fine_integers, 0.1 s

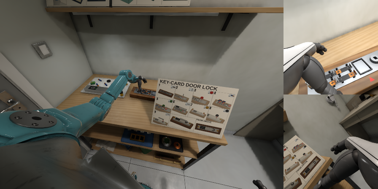R 372 -254 902, 60 79 -9, 79 -61 -1, 96, tips 15 -12 123, 21 106 124, 4 106 125. L 646 397 904, 17 -44 -88, -92 -39 2, 96, tips 16 31 112, 21 -125 112, 4 -125 113. Base. Head 36 42. Camera 128 49 1394, 60 44 -67, 59 -81 0
37160,-25406,90244,-17561,-8610,-16021,9600,1502,-1199,12308,2122,10561,12426,404,10631,12533,64574,39699,90445,23322,-15444,5731,9600,1565,3095,11183,2145,-12451,11204,441,-12494,11336,0,0,0,6262,7345

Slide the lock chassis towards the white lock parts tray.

37150,-25396,90242,-17558,-8612,-16021,9600,1500,-1198,12309,2123,10560,12426,403,10630,12534,64625,39459,89826,23264,-15507,5820,9600,1560,3006,11226,2141,-12344,11257,435,-12499,11328,-5,1,1,6233,7345
